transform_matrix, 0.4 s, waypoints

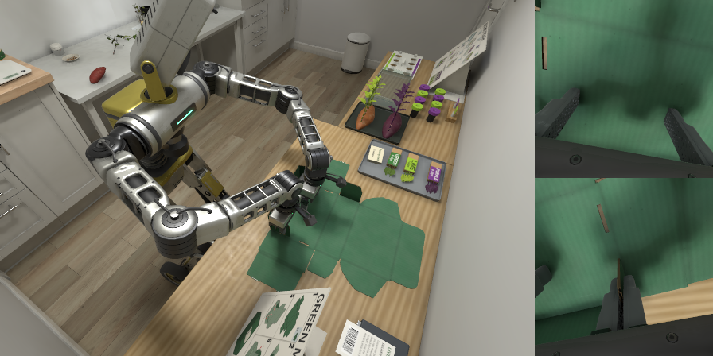R 474 -87 817, 0 0 -100, -11 -99 0, 2. L 514 66 785, 1 0 -100, -11 -99 0, 100. Base. Camera 600 -515 1552, -26 61 -75, 92 40 1
right matrix: 0.994 -0.109 -0.004 0.474 -0.109 -0.994 0.001 -0.087 -0.004 0.000 -1.000 0.817; gripper: 0.002
left matrix: 0.994 -0.105 0.014 0.514 -0.105 -0.994 0.000 0.066 0.014 -0.001 -1.000 0.785; gripper: 0.100
base: 0.000 0.000 0.000

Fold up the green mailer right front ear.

right matrix: 0.977 -0.113 0.179 0.449 -0.112 -0.994 -0.016 -0.086 0.179 -0.005 -0.984 0.844; gripper: 0.038
left matrix: 0.994 -0.113 0.005 0.511 -0.113 -0.993 0.020 0.067 0.003 -0.021 -1.000 0.772
